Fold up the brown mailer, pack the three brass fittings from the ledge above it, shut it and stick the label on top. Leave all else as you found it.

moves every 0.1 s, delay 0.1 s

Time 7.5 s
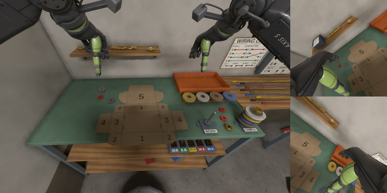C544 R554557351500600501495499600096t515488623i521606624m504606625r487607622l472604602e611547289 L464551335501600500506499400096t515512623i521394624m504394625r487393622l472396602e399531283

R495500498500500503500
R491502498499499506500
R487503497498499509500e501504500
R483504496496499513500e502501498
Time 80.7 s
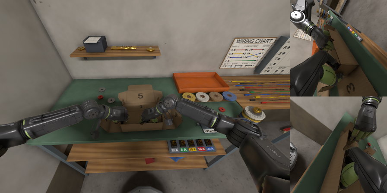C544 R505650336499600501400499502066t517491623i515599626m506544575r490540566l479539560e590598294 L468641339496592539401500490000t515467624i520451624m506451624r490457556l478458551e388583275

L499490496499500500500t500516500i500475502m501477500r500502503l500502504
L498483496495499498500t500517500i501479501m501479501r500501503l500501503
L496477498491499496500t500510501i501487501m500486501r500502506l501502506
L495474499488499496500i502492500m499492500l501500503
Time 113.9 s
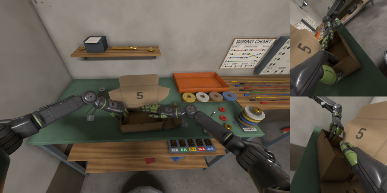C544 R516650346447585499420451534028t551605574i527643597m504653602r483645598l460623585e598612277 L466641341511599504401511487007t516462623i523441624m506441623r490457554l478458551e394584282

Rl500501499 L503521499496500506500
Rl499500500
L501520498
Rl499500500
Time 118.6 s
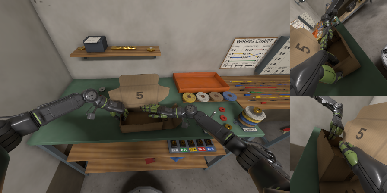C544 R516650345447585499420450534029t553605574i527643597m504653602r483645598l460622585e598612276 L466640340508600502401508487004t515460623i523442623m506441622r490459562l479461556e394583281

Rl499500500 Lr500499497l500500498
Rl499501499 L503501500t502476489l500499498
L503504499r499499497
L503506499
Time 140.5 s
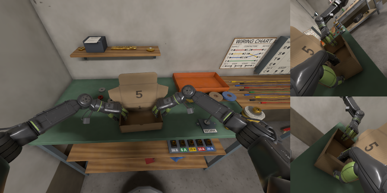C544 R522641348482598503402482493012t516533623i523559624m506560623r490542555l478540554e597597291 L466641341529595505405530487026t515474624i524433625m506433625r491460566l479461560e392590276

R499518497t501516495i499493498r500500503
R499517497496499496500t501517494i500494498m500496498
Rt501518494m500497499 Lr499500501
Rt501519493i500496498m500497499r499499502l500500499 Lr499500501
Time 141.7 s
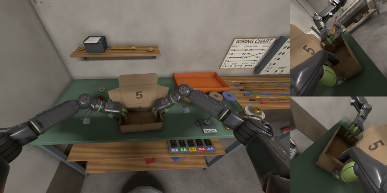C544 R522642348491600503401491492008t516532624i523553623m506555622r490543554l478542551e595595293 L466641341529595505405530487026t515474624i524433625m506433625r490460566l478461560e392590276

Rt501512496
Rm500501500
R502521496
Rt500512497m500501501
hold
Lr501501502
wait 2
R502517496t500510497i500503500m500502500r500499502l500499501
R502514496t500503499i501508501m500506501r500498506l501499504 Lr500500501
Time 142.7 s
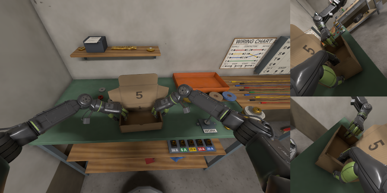C544 R522643348491600504401491492010t516531624i523554623m506557623r490543554l478542551e595595293 L466641341529595505405530487026t515474624i524433625m506433625r491460566l479461560e392590276

R502508496t499497500i501512502m500509502r500497510l500499505 L500503499
R501503497t499496501i501510502m500508502r500498509l501498507 L500500499r499500502
R501497497t500496501r500499509 L500497499
R501492498r500499507 L500493499e499494503
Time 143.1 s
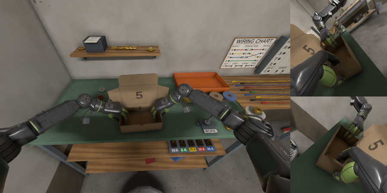C544 R522642347491600501401492492024t515527624i524566625m506566625r490541559l478539557e595594292 L466640340529596505405529487026t515474624i524433625m506433625r490460566l479461560e392590275

R501491498t500499500r499500506 L501493499
Rr500500504l500500501 Lr500499499
Rr500500502
Rr500501500
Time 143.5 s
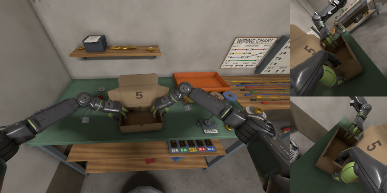C545 R522639346492600499401492492026t515526625i524567625m506567625r490540567l479539560e596593292 L467639339529596504405529487026t515474624i524433625m506433625r490460567l478461560e391588275

Rr500500499
L500499499
R501499499
L500498498
hold
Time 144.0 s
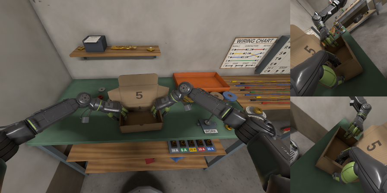C544 R522639346492600499401492492026t515526625i524567625m506567625r490540566l478539560e596593292 L467638339529596504405529487026t515474624i524433625m506433625r490460567l478461560e391588275

L500499498
hold
hold
R501494499t500491500i500509500m500509500 L500493499t500509500i500491500m500491500
R501486499t500487500i500513500m500513500 L501485499t500513500i500487500m500487500
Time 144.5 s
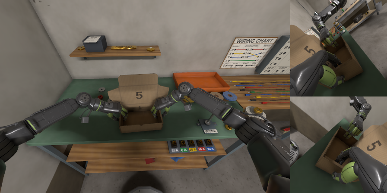C544 R522639346492600499401492492026t515526625i524567625m506567625r490540566l478539560e596593292 L466638339529596504405529487026t515474624i524433625m506433625r490460567l478461560e391588274

R500476499 L501476499
R500470499 L501470499
R500466500 L500465500
R502466499500501501500e504484505 L499465498500499500500e495483502
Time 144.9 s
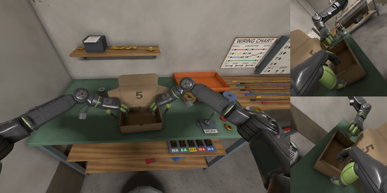C544 R522630346491600499401491492051t515514625i524580625m506580625r490540566l478539560e597590293 L467629339529596504405529487051t515486624i524420626m506420626r490460567l478461560e389584274

R508466497500507503500 L492465495500492500500
R516469495500514505500 L486467491499485501500
R520470493501517507500 L483467489499482502500
R520470493501518507500 L484466489500481502500
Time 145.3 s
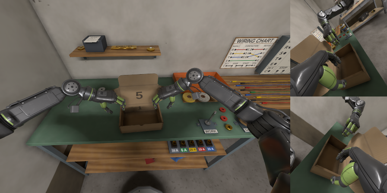C545 R526617345488599501401488503052t515513625i524580625m506580625r490540566l478539560e604584290 L463615337527596507407528476052t515487624i524420626m506420626r490460567l478461560e383576270

R517470495501517506500 L487466492500481501500
R516468497501518506500 L490465495499481501500
R513467499501518505500 L494465498500481500500
R511465500501518503500 L498463499501480499500
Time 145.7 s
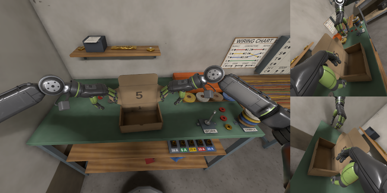C544 R533603344479597507407478528052t515513625i524580625m506580625r490540566l478539560e615581282 L457600335521597514417525451052t515487624i524420626m506420626r490460567l478461560e376567262

R509464502501518502500 L501462500501480499500e498482499
R507463502501518502500e508481496 L502461501501481498500
R507463502502518502500 L503461502501481498500
R507462503502519501500 L503461503501481498500
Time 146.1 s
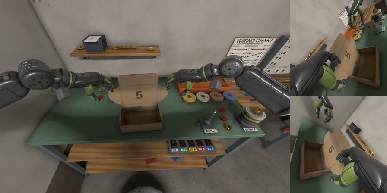C544 R537588345478596514419473552052t515513625i524580625m506580625r490540566l478539560e620573278 L456584335518596521435528429052t515487624i524420626m506420626r490460567l478461560e375560260

R505463504501519501500 L501465502501481499500
R501463506501518502500 L498469501501480499500
R490466513501514502500 L494475499500480499500
R476471520501509501500 L489480498499481500500
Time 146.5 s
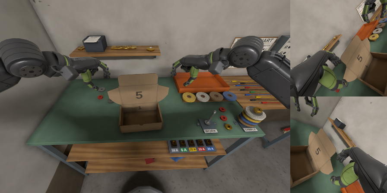C544 R539572347480595523437470571052t515513625i524580625m506580625r490540566l478539560e620567280 L456570337513595527459530414052t515487624i524420626m506420626r490460567l478461560e377554265

R465481526500502500500 L484486497498481500500
R458489528500497500500 L481491496498481500500
R456493529500494500500 L480494495498481500500
R459494526501494500500 L480494495498481500500
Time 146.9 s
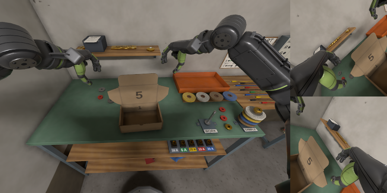C544 R526563358481595523441470575052t515513625i524580625m506580625r490540566l478539560e606563294 L450563336505596528486528405052t515487624i524420626m506420626r490460567l478461560e379550266

R467495521501495500500 L480495494498481500500
R476496515501497500500 L480495494497481500500e502491501
R488497507 L480495494497481501500
L480495495497481501500
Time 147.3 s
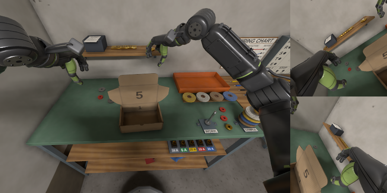C544 R511561368479595522435470570052t515513625i524580625m506580625r490540566l478539560e592561303 L441562334499597525514525404052t515487624i524420626m506420626r490460567l478461560e380547266

R502500499 L480496495497480500500
L480495495498480500500
L479495496498481501500e503491502
L479496496498482501500e504485499
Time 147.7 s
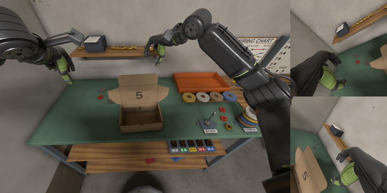C544 R510561368479595522435469570052t515513625i524580625m506580625r490540566l478539560e591561304 L431560331492598519541521411052t515487624i524420626m506420626r490460567l478461560e381544267

L483496496498485500500e502486497
L488497496498489500500e502488497
L495498497499494500500
L499498498
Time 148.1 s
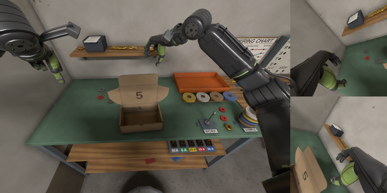C544 R510562368479595523435469570052t515513625i524580625m506580625r490540566l478539560e591561304 L423559330488598514560518422052t515487624i524420626m506420626r490460567l478461560e381539266

hold
hold
B500500499
L501499499 B503503492
B508507479
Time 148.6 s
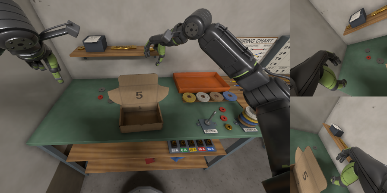C544 R510561368479595522435469570052t515513625i524580625m506580625r490540566l478539560e591561304 L423559330488598514561518423052t515487624i524420626m506420626r490460567l478461560e382538266

B514512464
B519517451
B523520440
B526522433
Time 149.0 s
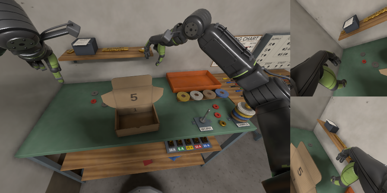C544 R510561369479595523436469570052t515513625i524580625m506580625r490540566l478539560e590561305 L423559331488598514561518423052t515487624i524420626m506420626r490460567l478461560e381538267

B528523429
B528524428
B527523431
B524520437
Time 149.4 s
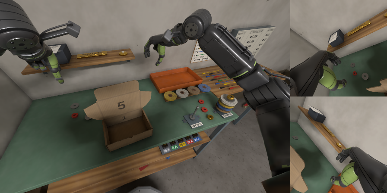C544 R510562369479595522435469570052t515513625i524580625m506580625r490540566l478539560e591561304 L423559330488598514561518423052t515487624i524420626m506420626r490460567l478461560e382538266

B521517445
B516514457
B510510472
B505504487
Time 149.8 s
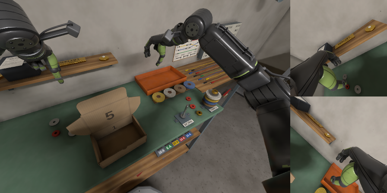C545 R510562368479595522435469570052t515513625i524580625m506580625r490540566l478539560e592561303 L423559330488598513561518423052t515487624i524420626m506420626r490460567l478461560e382538265

hold
hold
hold
hold
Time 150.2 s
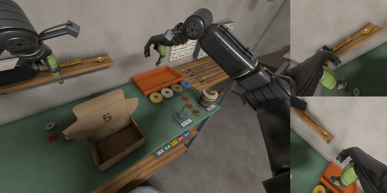C544 R510561368479595523435469570052t515513625i524580625m506580625r490540566l478539560e591561304 L423559329488598514561518423052t515487624i524420626m506420626r490460567l478461560e382538266

hold
Li500499500
Lt500505501i499494501m500509496
Lt500513501i496485501m499526483
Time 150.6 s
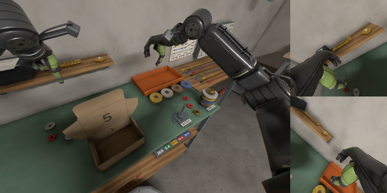C544 R510562368479595522435469570052t515513625i524580625m506580625r490540566l478539560e591561304 L423559330488598514561518423052t515487624i524420625m506420626r490460567l478461560e382538266

Lt500520499i493480499m499534464
L501498498t500520497i494482497m500525457
Li495489497m501511468
R501499499 Lt500507499
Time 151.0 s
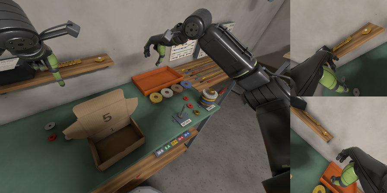C544 R510561368479595523435469570052t515513625i524580625m506580625r490540566l478539560e591561304 L423559330488598514561518423064t515505624i518399625m505454591r490460567l478461560e381538266

Lm501500495
Lm500500498
L499499501t500498501i500502501
L491500516499501499500
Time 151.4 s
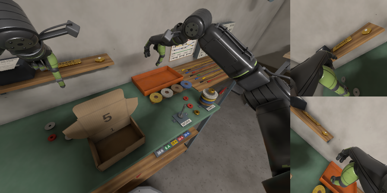C544 R510561368479595522435469570052t515513625i524580625m506580625r490540566l478539560e591561304 L423559330488598514561518423072t515513623i515394623m506456575r490460567l478461560e382538266

L481502532498503499500t500498501
L475503540498503499500
L474503541498503498500
L475502540498503498500
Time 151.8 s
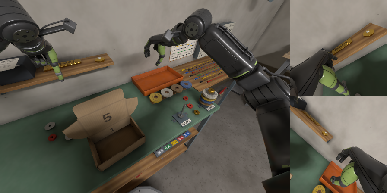C544 R510561368479595523436469570052t515513625i524580625m506580625r490540566l478539560e591561304 L416560342490599511559515421069t515510624i515396624m506456575r490460567l478461560e382540267

L475501540498503499500e508500512
L476501539499503499500e511498515
L476501540499503499500e513499516
L476502540499503499500
